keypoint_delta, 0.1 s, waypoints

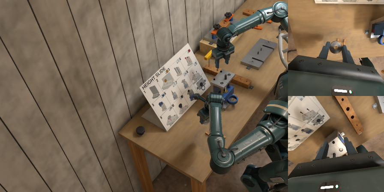R 230 1303 1422, -3 100 9, 90 -1 43, 50. L 103 1374 1110, -19 95 25, 82 1 57, 39. Base. Camera 1531, -11 72 69, 99 15 0

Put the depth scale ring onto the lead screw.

R536504535489496504475496528 L530470560470499480533500525 B500500500
